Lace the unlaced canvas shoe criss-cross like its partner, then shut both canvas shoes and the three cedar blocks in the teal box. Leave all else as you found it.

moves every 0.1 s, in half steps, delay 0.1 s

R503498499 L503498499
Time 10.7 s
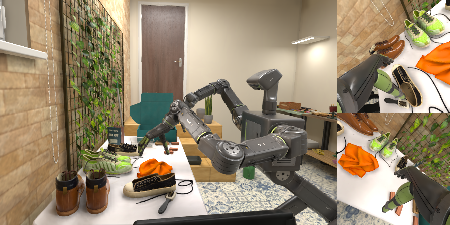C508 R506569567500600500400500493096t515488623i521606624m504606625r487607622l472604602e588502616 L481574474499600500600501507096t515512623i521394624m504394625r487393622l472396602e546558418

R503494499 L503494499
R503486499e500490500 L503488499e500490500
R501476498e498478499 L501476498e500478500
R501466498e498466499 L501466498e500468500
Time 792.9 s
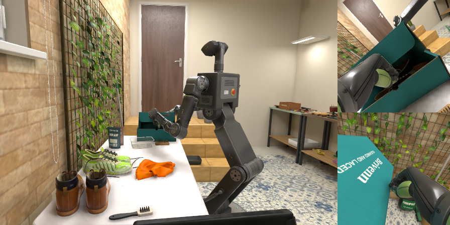C508 R477587719464582455407466513000t514549622i522553625m504552626r487551621l472553609e587542717 L479583671505588547492547412000t513461624i521452625m504452625r488450621l472447609e512571568

Ri498492497 L500498549520500498500
L501496511513500498500
Rt502503499i499495498m500496498 L503490454e518500466
Rt502498501i500498500m500498499 L504486419499500502500
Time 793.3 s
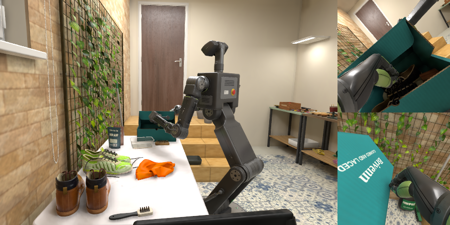C508 R477587719464582455407466513000t513549622i521553625m504552626r487551621l472553609e587542717 L479582679506581558493559419000t513461624i522452625m504452625r488450621l472447609e515573573

L505482411495500502500
Rt501498500i500498500 L506480413489500501500
Ri500499499 L506478415487502500500
L504466438483500501500
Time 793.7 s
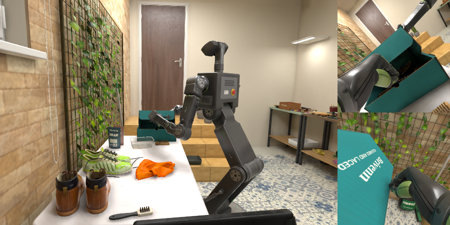C508 R478587719464582455407466513000t514547623i522553626m503552626r487551621l472553609e587542717 L479579661505583555492556417000t513461624i522452625m504451625r488450621l472447609e518570559

L502448469478498501500
Ri500499500 L502430501477496500500e439482513
L502418526474494502500e417482544
Rm500499500 L500412538472492501500e400474565
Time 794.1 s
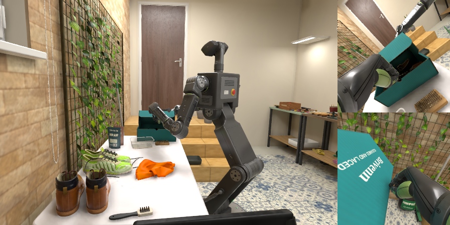C508 R477587719464582455407466513000t514547622i522554625m503552626r487551621l472553609e587542717 L480570653504590543493543410000t513461624i522452625m504451625r488450621l472447609e510565553

L498410537472492501500e393464578
Rt501499500 L500436525481494500500
Rm500499499 L501472509
hold
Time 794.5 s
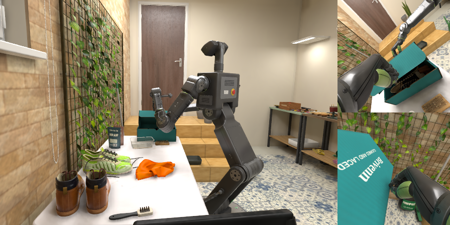C508 R477587719464582455407466513000t514546622i522553626m503552626r487551621l472553609e587542717 L479553660501597526498526403000t513461624i522452625m504451625r488450621l472447609e491559567

Rt500499500
hold
L500500519496500501500
L500504544491500501500
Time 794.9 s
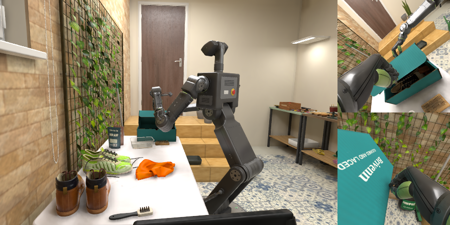C508 R477587719464582455407466513000t514546622i522553626m503551626r487551621l472553609e587542717 L479553660501597526498526403000t513461624i522452625m504451625r488450621l472447609e490558568

L500512544500500500500
L500522525517500499500
L502530505530500500500
L502534494534500499500
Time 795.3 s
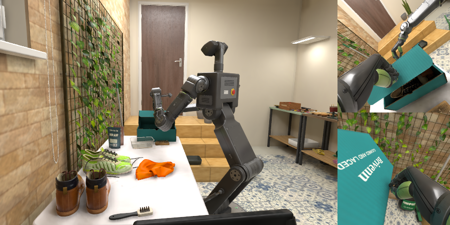C508 R477588719464582455407466513000t514546622i522553626m503551625r487551621l472553609e587542717 L479556668501596527498527404000t513461624i522452625m504451625r488450621l472447609e490560573

L503540492536500500500
L503544492534500501500
L502544494534500501500
L501542496536500500500
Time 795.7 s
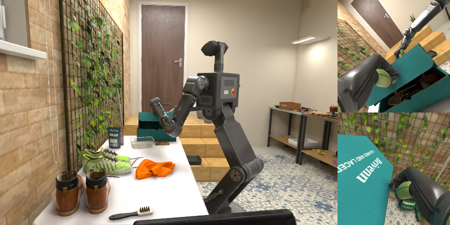C508 R477588718464582455407466513000t514546622i522554626m503551625r487551621l472553609e587542717 L479564667501586550498550414000t513461624i522453625m504451625r488450621l472447609e506566562

Rt501501500i499498499m501499499 L501542496536500500500
Rt501506499i499495498m501497499 L500540500536500500500i500497500
Rt502510497i499492497m501496498 L499528502525500500500
Rt503510497 L501514504511500499500
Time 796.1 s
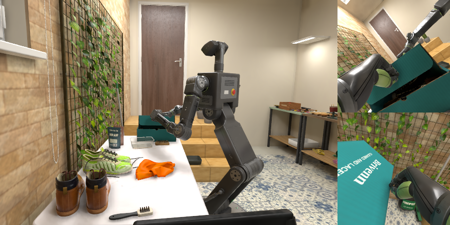C508 R477588718464582455407467513000t513547622i522554626m504552626r487551621l472553609e587542717 L479571667502570571498571430000t513461624i522452625m504453624r488450621l472447609e519570558

hold
Rt503509497
Ri498492497
L504508501500502500500
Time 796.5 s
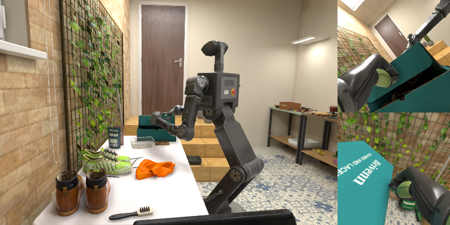C508 R477588718464582455407467513000t514549622i522554626m504552626r487551621l472553609e587542717 L479573667501566575499575434000t513461624i521452625m504452624r488450621l472447609e522571559

L503518499502500501500
L503524499504500499500
L503524499504502499500
L503524497504502499500
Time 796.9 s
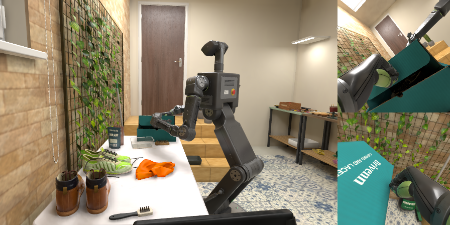C508 R477588718464582455407467513000t513549622i521554626m504552626r487551621l472553609e587542717 L479576667501565576499576435000t513461624i521452625m504452625r488450621l472447609e525572560

L503524497
L505516498502500501500
hold
L502498501500502500500
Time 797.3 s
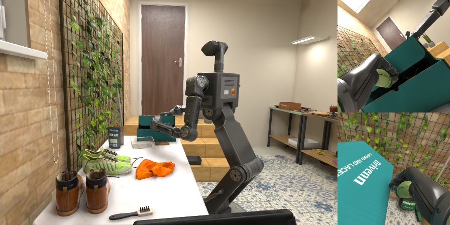C508 R477588718464582455407467513000t513549622i521554626m504552626r487551621l472553609e587542717 L479581666501563578499578437000t513461624i521452625m504451625r488450621l472447609e528573561

Li501497500
hold
R512486489504488499500 L502498501
R527464477513474500500
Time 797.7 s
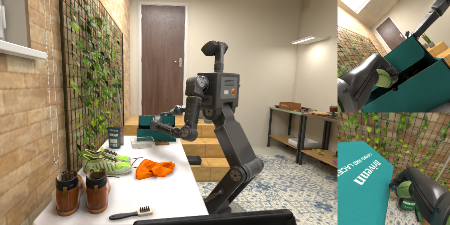C508 R477588718464582455407467513000t513549622i521554626m504552626r487551621l472553609e587542717 L479581666502563578498578437000t513461624i522452625m504452625r488450621l472447609e527573562

R525452458520460503500
R514456446525450502500
R504458434527444501500
R500458430529442501500
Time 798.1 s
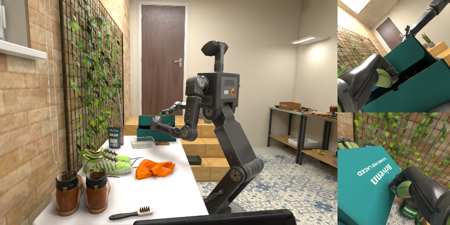C508 R482580710476587458408466483000t514549622i521554626m504552626r487551621l472553609e587538720 L479581666502563578498578437000t513461624i522452625m504452625r488450621l472447609e527573562

R502460431529442501500
R505460436527444501500e448454491
R504466446523450501500t502503499i499494498m500496498
R502476456521458501500t501498501i500497499m500498499
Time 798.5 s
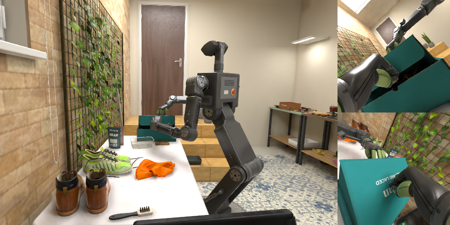C508 R482572696490595470425474440000t514549622i521554626m504552626r487551621l472553609e577530719 L479581666502563578498578437000t513461624i522452625m504452625r488450621l472447609e527573562

R503488473513474500500
R504494489t501498500i500498499 Li500498500
R505500498500498500500
hold
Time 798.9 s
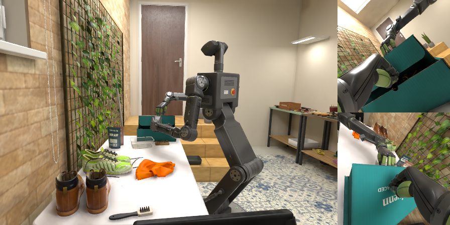C508 R482569690495598479439480423000t513547623i522554626m504552626r487551621l472553609e571525716 L479581666502563578498578437000t513461624i522452625m504452625r488450621l472447609e527573562

Ri500499500
R504504495
R503510491 L502496501
R503514486t501499500
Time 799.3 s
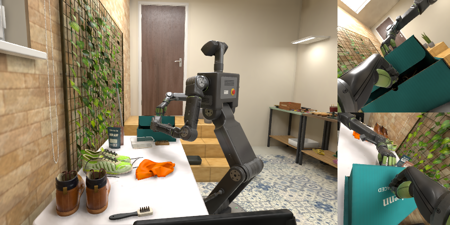C508 R482570690495598479439480423000t513546622i522553626m504552626r487551621l472553609e571525716 L479581666502563578499578437000t513461624i522452625m504452624r488450621l472447609e527573562

R503516486 L503494499
R505516487502500501500
R505518487504500501500i501501500m500499500 L503496497
R504518489506500500500 L503496497
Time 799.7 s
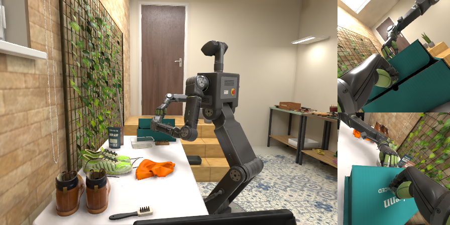C508 R482573687495598480439481423000t513545622i521552625m504551626r487551621l472553609e571527715 L479581665502563578499578437000t513461624i522452625m504453624r488450621l472447609e527573561

R504518489506500500500 L503496499
R503514491t500499500 L502496501
Ri500502501
Rm500500499 L503494503
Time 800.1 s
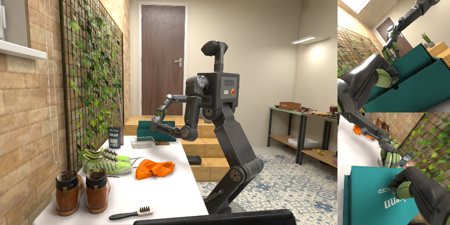C508 R482575686495598483439483422000t513545622i522551625m504551626r487551621l472553609e571528715 L479581664502563578499578437000t514461624i522452625m504454624r488450621l472447609e528572561

R505506498i501503501
hold
L504492489
L504488470t501497498
R505506491502500501500t500499500m500499500 L505474460
R504506482504500501500 L504456457
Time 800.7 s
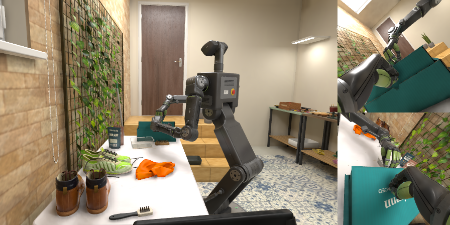C508 R482576686495598483439483422000t513545622i523553625m503552625r487551621l472553609e571529715 L479580661502563578499578437000t513461624i522452625m504451625r488450621l472447609e529572558

R504512476506500500500t500499500 L496448461492500499500t501497499
R503516472506500500500 L484450467479498499500
R504518470506500500500 L471456473468496500500
R504518470506500500500e499502497 L462464476462496500500
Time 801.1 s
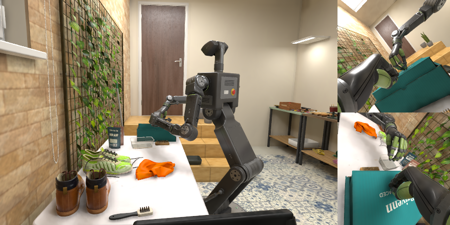C508 R483579681495599486440486422000t513544622i523553625m503551626r487551621l472553609e571530714 L477571653501568573499573432000t513461623i522452625m504451625r488450621l472447609e524567549

R503518473506500502500 L458466479460496499500
R504518476506500502500t499500500i499501500m501499499 L458468479458494498500
R505518480506500502500 L458470479458494498500
R505516487i499500500 L460470480460494499500
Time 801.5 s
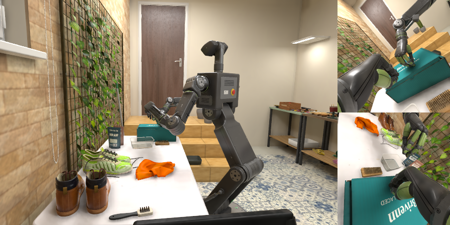C508 R483583676495599491440490421000t514544622i523553625m504551625r487551621l472553609e571531713 L468565647500587550502550413000t513461623i522452625m504451625r488450621l472447609e504555541

R503510492502500501500 L471476486470496500500
R503504497m500499500 L489488494
hold
hold
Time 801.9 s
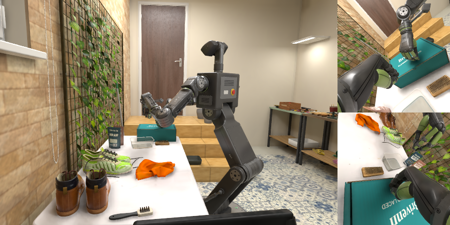C508 R483586674494600493440491421000t513544622i522553625m504551625r487551621l472553609e571532712 L461561644499595531504531405000t513461623i522452625m504451625r488450621l472447609e492545541

Ri500499500
hold
Lt501500500i501492502m500501499
Lt500513503i500477505m501507489r501505496l501502499
Ri500498500 Lt500530504i499461504m502512471r503515479l507511491
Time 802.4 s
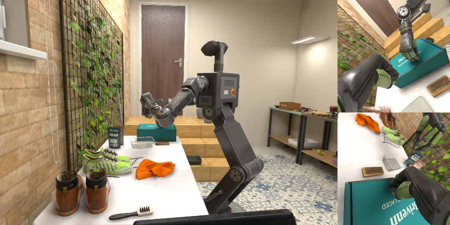C508 R483586674494600493440491421000t513544622i522553626m504551625r487551621l472553609e571532713 L461561643499595531504531405000t513461623i522452625m504451625r488450621l472447609e492545541

Lt498545500i497455500m502506458r503515458l510518472
Ri499498499 Lt501539497i496466496m501499465r501506456l506513458
Lt502523496i495479495r499495469l500501464
Lt502511497i497488496r499494486l498496479
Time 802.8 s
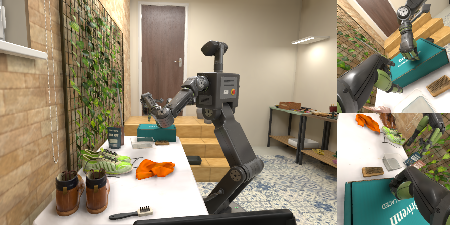C508 R483586674494600493440491421000t513544622i522552626m504551625r487551621l472553609e571532713 L461561644499595531504531405054t513502625i519406627m506460583r491466580l481465581e492545541

Li498491497m500498497
Lm500498497
Lt500501500l500500499
hold
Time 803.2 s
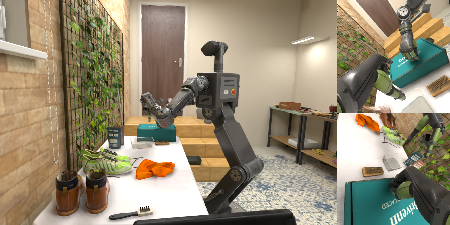C508 R483586674494600493440491421000t513544622i521553625m504551625r487551621l472553609e571532713 L461561644499595531504531405072t515513622i516395624m506457575r490460566l479461561e492545541

R502498501t500500499m499500500 L503498499t500495502i499502501
R504478501t500496500i500502500m499503500r500504501l500503500 L491500476496504501500t500484502i499512502
R506450502t500485502i500511501m499514501r500513501l499511501 L476504445487510500500t500488502
R518438504501506498500t500475502i501517501m500518501r500518501l499518501 L468506426485514501500t500489500i500513499
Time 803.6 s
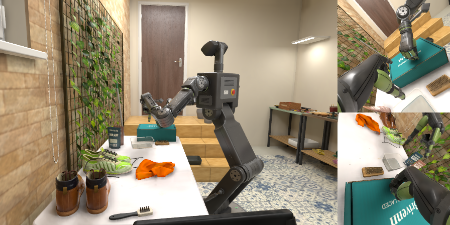C508 R483585674495600493440491421000t513543621i521553625m503551625r487551622l472554609e571531713 L460562642499595530503530405066t515508624i515398625m506456574r490460566l478461560e492544540

R537448510501510496500t500477501i500519500m501516500r501519500l501520500 L468506421484514503500t500492495i500511492
R560466523503518497500t500486500m501512499e553478550 L468506421482514502500t500490489i500512486
R582480532503524497500t501495500r500507499l501507499e576480557 L467506423482514502500t501488483i501511484
R595486539502528494500m500504500e587484555 L466506425483516501500t501490486i501510490
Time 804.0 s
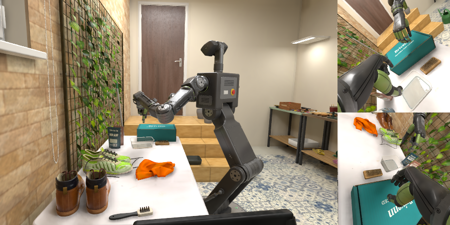C508 R490574676496600495434493425038t513519623i521572626m504570626r488572622l472575610e578526721 L452564625500598518493518402041t515492621i515417618m506456574r490460566l478461560e492538535

R597488539503528492500t501501501e588484547 L467508423483516501500t501488491i501510495
R593488536503528492500 L465508423482514502500t499499499i500499500r500500499l501500499
R594486534503528492500 L465508423482514502500t500499499i500502499
R595488537504528493500 L476504445487510502500t500497500i500503500
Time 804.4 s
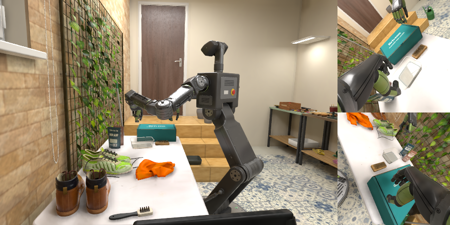C508 R510572685499600498419498441041t514518624i521574625m504574625r487575621l472577609e598523732 L444566607500600506482506402023t516480607i517428608m506456574r490460566l479461560e490533532

R595488539504528493500t501501500 L493500478
R593488538503526492500 Lr500500501
R595488539503528492500 L504496501t500500499
R593488538504528495500 Lt501497499i501504499m500500499r500499499
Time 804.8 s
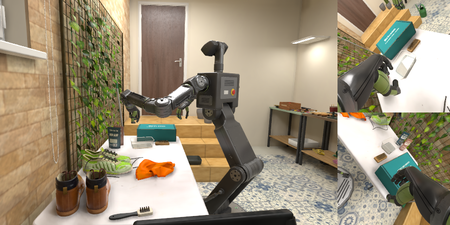C508 R530569693504600501409504459040t515519624i521574625m504574626r487575621l472577609e619519736 L441567600500600500477500403019t516478607i517430608m506456574r490460566l479461559e489530531

R591488535504526495500 Lt500501500i500501500m500500501r500499500
R566492524502518494500 Lt501498500i501503499m500500499r500500499
R528496510501508496500 Li499498500m500500501r500500501
Lt500499500
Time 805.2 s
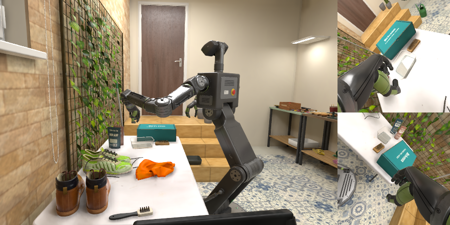C508 R548567700508600502403508477040t515519624i521574625m504574626r487575621l472577609e638515734 L441567600500600500477500403018t517477606i517432608m506456574r490460566l479461559e489530532

hold
Li500499500
hold
hold
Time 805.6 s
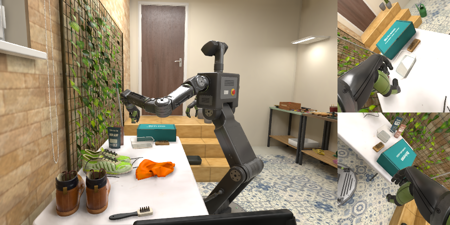C508 R549567701509600502403509478040t515519624i521574625m504574626r487575621l472577609e638515734 L441567600500600500478500403017t517476606i517431607m506456575r490460566l479461559e489530532

hold
hold
B499501502
B493507509
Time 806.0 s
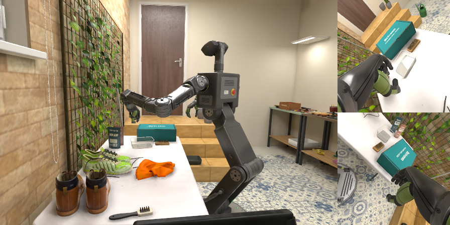C508 R549567701509600502403509478040t515519624i521574625m504574626r487575621l472577609e638515734 L441567600500600500478500403017t517476606i517430607m506456575r490460566l479461559e489530532

B482517521
B471527533
B463534543
B458538549
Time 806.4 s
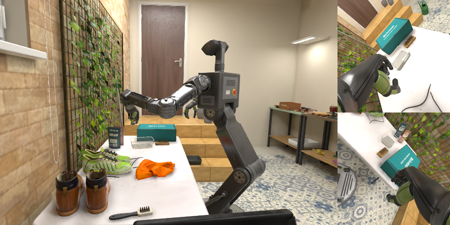C508 R543567687508600502405508470040t515519624i521574625m504574626r487575621l472577609e632515728 L443567579500600500485499401017t517476606i517430607m506456575r490460566l479461559e494530517

B456539550
B458538548
B464533542
B473525533
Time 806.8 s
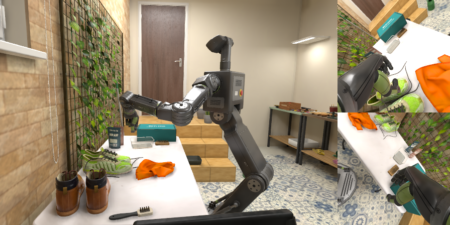C508 R534567653508600504410509457040t515519624i521574625m504574626r487575621l472577609e615515709 L451567531500600501500501400017t517476606i517430607m506456575r490460566l479461559e511530480

B483515521
B493507509
B495508509
B491519518
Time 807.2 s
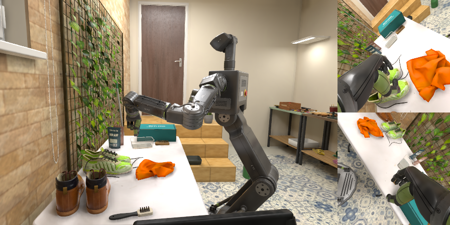C508 R532567642507600505413509452040t515519624i521574625m504574626r487575621l472577609e609514699 L456567516500600500505500400017t517476606i517430607m506456575r490460566l479461559e520530463

B483533532
B477543542
B473550548
B472552550
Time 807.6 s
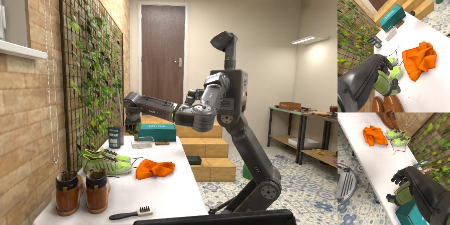C508 R523567619507600505418509443040t515519624i521574625m504574626r487575621l472577609e596515686 L460567486500600500515500401017t517476606i517430607m506456575r490460566l479461559e529530444

B473549547
L502494511 B477543542
B482534533
B489521522
